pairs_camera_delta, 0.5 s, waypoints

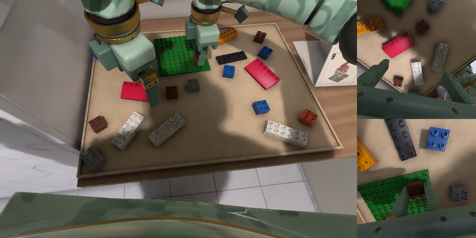R 64 -187 518, 1 44 90, 17 88 -44, 30. L -85 -76 356, 1 43 90, 63 70 -34, 110. Base. Head 4 64. Camera 422, 0 -44 -90

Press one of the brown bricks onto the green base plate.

R: position x=+0 y=+6 z=+11 rotation rx=-0.3 ry=+0.0 rz=+0.0 grip=-10 | L: position x=+0 y=+0 z=+0
